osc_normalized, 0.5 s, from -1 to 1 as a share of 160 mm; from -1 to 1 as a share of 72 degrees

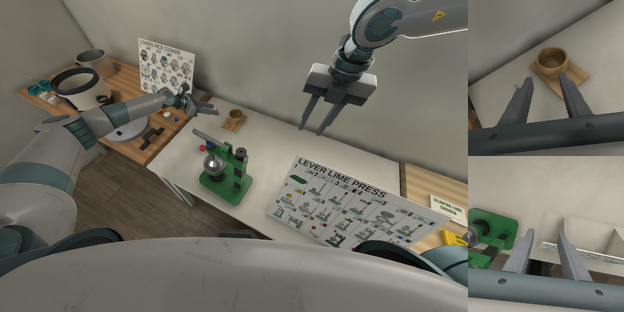R 456 -214 352, 0 0 -100, -37 -93 0, 42. L 785 142 119, 42 -71 -57, -86 -51 1, 46. Base. Camera 125 3 703, 53 2 -85, 4 -100 0

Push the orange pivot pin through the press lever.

[0.000, 0.000, 0.000, 0.000, 0.000, 0.000, 0.34, 0.282, 0.136, -0.298, -0.120, -0.100, 0.144, 0.28, 0.000, 0.000, 0.000]
